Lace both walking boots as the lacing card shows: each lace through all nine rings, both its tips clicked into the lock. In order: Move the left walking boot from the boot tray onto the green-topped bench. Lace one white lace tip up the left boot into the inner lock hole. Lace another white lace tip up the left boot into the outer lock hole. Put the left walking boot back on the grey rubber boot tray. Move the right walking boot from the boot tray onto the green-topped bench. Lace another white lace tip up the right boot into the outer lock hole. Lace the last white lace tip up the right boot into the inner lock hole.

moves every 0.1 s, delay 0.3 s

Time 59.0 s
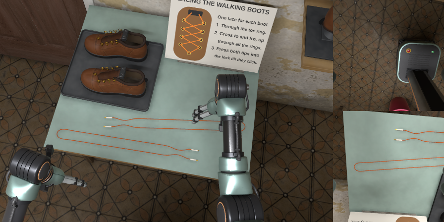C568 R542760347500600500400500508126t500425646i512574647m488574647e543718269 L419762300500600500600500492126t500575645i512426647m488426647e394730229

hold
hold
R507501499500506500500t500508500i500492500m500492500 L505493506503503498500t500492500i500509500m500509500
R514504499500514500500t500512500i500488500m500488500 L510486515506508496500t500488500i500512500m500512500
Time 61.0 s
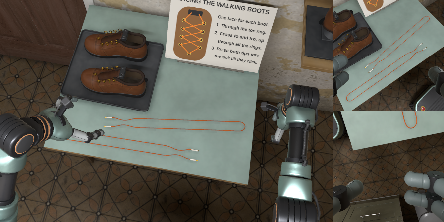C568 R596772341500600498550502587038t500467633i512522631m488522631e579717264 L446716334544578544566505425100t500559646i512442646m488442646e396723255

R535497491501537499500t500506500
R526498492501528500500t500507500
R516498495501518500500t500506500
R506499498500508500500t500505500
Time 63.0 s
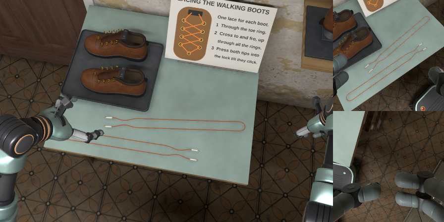C568 R618772336499600500598501521014t500484630i512515630m488515630e591714261 L446716334544578544567505426100t500559645i512442647m488442647e395723255

R495498502500500499500 L494502502 B525537481
R497498500 B531545477
B534549474
B537553471
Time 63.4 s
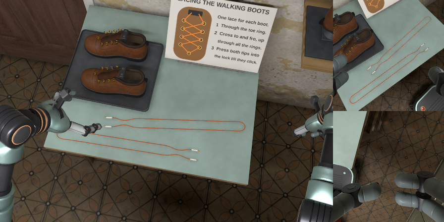C568 R616772337499600500598501519014t500484630i512515630m488515630e585713264 L444716341545578543564505424100t500559645i512442647m488442647e390723263

B540556470
B540557470
B541559468
B540558469
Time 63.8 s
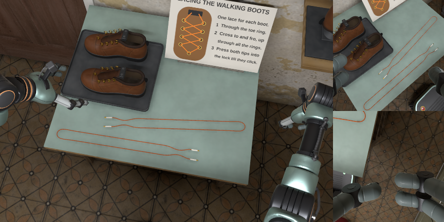C568 R605772345500600500599500510014t500484630i512515630m488515630e567714275 L434716363548578539558505418100t500559645i512442647m488442647e373723293

B539555471
B535551473
B532547475
B527539479
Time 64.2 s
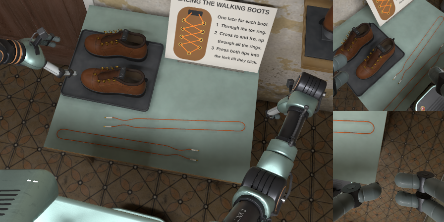C568 R597772352500600500600500502014t500484630i512515630m488515630e555714284 L427716384551578535551505414100t500559645i512442647m488442647e362723316

B522532483
B517525487
B511516491
B505507496
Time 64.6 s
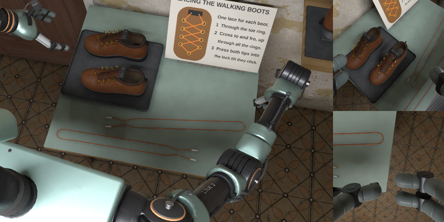C568 R588772361500600500600500495014t500484630i512515630m488515630e541714296 L421717406554578531544504410100t500559645i512442647m488442647e351723344

hold
hold
hold
hold
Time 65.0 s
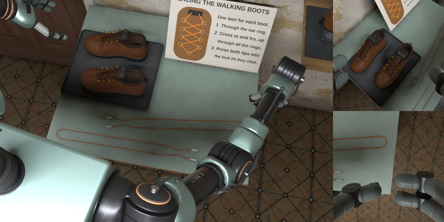C568 R586772363500600500600500492014t500484630i512515630m488515630e539714298 L421717412555578529542504409100t500559645i512442647m488442647e349723349

hold
hold
hold
hold
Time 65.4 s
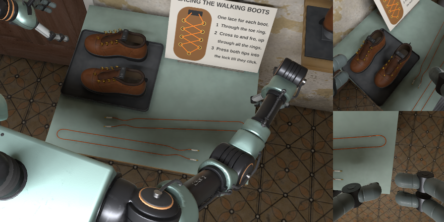C568 R587772362500600500600500492014t500484630i512515630m488515630e539714299 L422716410554578530542505410100t500559645i512442647m488442647e350723349

hold
hold
R499500499 L499500499
R499503500e500503503 L499504500e503505501
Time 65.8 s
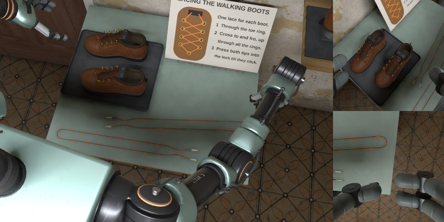C568 R586772363500600500600500492014t500484630i512515630m488515630e539714299 L421717411555578530542505410100t500559645i512442647m488442647e350723349

R499508500e500508502 L499509499e503511501
R499514499e500515502 L499514499e503516501
R499518499e500518502 L499518499e502520501
R500523498e499521502 L499523499e502523499
